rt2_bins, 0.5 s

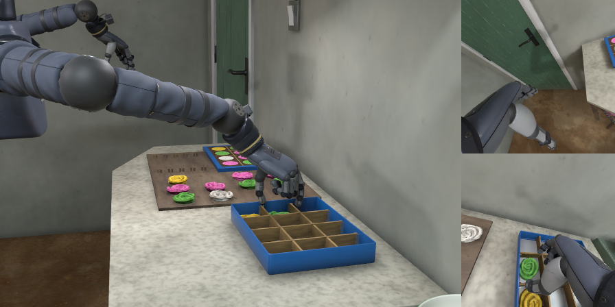R 603 -423 54, 10 17 -98, 86 -51 0, 41, tips 15 9 124, 15 86 126, 6 43 74, -10 40 65, -21 39 59. L 380 479 265, 0 0 -100, -88 -48 0, 96, tips 15 12 123, 21 -106 124, 4 -106 125, -13 -107 122, -28 -104 102. Base. Camera 148 -1454 436, 31 92 -24, 95 -32 0

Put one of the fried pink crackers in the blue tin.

0 109 193 149 116 135 136 139 128 126 128 128 129 128 128 128 128 128 128 129 128 128 128 128 128 128 128 128 128 0 128 128 128 128 128 128 128 128 128 128 128 128 128 128 128 128 128 128
